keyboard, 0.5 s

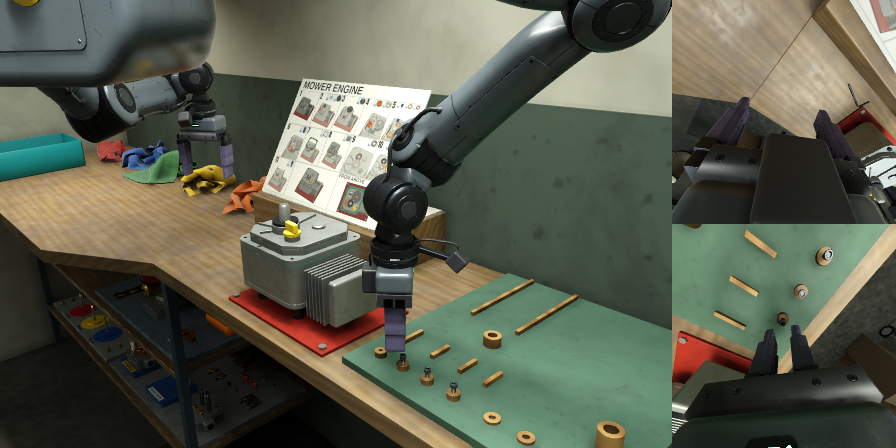R 70 453 751, 0 100 0, -13 0 -99, 22. L -303 328 1286, 0 100 0, 94 0 -35, 94. Base. Camera 521, -1 34 94, 100 4 0

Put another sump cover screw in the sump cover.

R> d1 f21
